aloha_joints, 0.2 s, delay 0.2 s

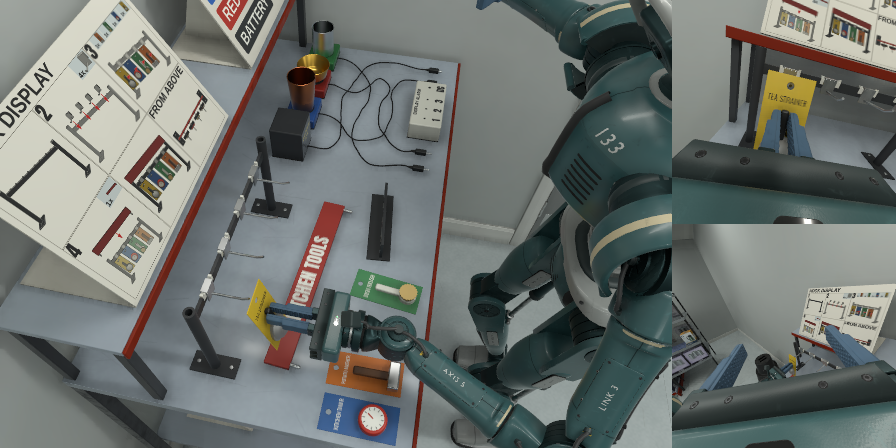R joints 83 50 -28 136 -105 63 42, 368 -78 570, 64 76 -7, 76 -64 0, 110. L joints 10 39 -30 104 -50 -29 -91, 579 258 146, 100 -5 2, -5 -100 1, 11. Torso joints 475. Base. Camera 419 626 954, 9 -57 -81, -99 -16 0
[0.172, 0.679, -0.520, 1.812, -0.877, -0.502, -1.596, 0.10, 1.450, 0.864, -0.496, 2.367, -1.829, 1.105, 0.730, 1.00, 0.475, 0.000, 0.000, 0.000]

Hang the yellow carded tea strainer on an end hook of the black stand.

[0.214, 0.669, -0.542, 1.778, -0.846, -0.501, -1.619, 0.07, 1.450, 0.864, -0.496, 2.367, -1.829, 1.105, 0.730, 1.00, 0.475, 0.000, 0.000, 0.000]
